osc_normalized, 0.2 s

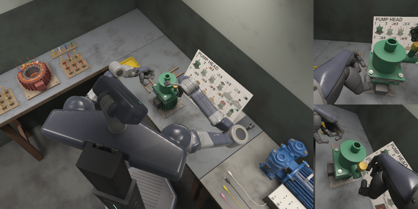R 469 -118 260, -4 13 -99, 97 25 0, 15, tips 17 26 106, 17 68 108, 6 43 74, -10 40 66, -21 39 60. L 510 59 212, -11 -57 -82, -98 19 -1, 13, tips 17 -27 107, 17 -67 108, 7 -43 74, -10 -40 66, -21 -39 59. Base. Camera -329 -306 1466, 48 19 -86, 33 -94 -3

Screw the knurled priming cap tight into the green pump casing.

[0.048, 0.010, 0.002, 0.000, 0.000, 0.000, 0.57, -0.006, -0.026, -0.001, 0.000, 0.026, 0.003, 0.000, 0.000, 0.000, 0.000, 0.000, 0.000, 0.000, 0.000, 0.000, 0.000, 0.000, 0.000, 0.000, 0.000, 0.000, 0.73, 0.000, 0.000, 0.000, 0.000, 0.000, 0.000, 0.000, 0.000, 0.000, 0.000, 0.000, 0.000, 0.000, 0.000, 0.000, 0.000, 0.000, 0.000]
